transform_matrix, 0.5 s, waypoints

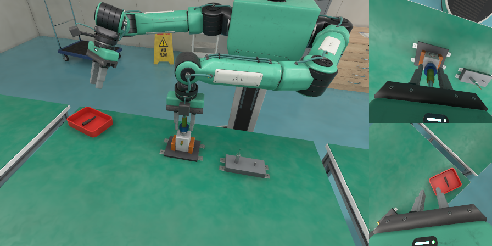R 606 -517 209, 37 -19 -91, -45 -90 1, 30. L 601 -203 111, 0 0 -100, -22 98 0, 39. Camera 1136 -44 580, -74 -22 -63, -32 95 4
right matrix: 0.815 -0.446 0.370 0.606 -0.402 -0.895 -0.193 -0.517 0.418 0.009 -0.909 0.209; gripper: 0.030
left matrix: -0.976 -0.219 -0.001 0.601 -0.219 0.976 -0.003 -0.203 0.001 -0.002 -1.000 0.111; gripper: 0.039

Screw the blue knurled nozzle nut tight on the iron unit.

right matrix: 0.817 -0.436 0.376 0.607 -0.395 -0.900 -0.186 -0.517 0.420 0.004 -0.908 0.209
left matrix: -0.240 -0.971 -0.001 0.601 -0.971 0.240 -0.001 -0.204 0.001 0.001 -1.000 0.110
